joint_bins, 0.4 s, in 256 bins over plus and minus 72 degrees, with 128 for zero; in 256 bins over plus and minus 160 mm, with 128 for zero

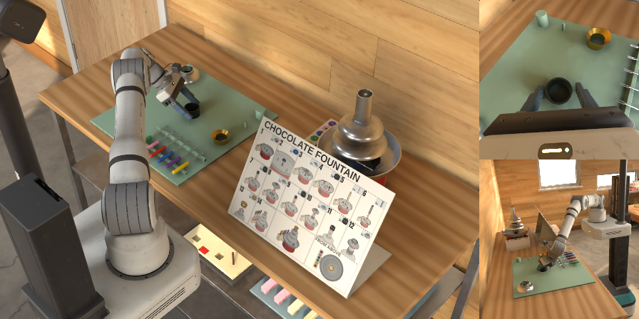R joints -50 74 50 -41 77 -53, 601 427 31, 34 -58 -74, -86 -51 0, 65. Torso joints 532. Base. Camera -453 -906 1384, 50 53 -68, 71 -71 -3

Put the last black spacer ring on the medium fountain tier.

128 128 127 128 128 128 99 128 128 128 128
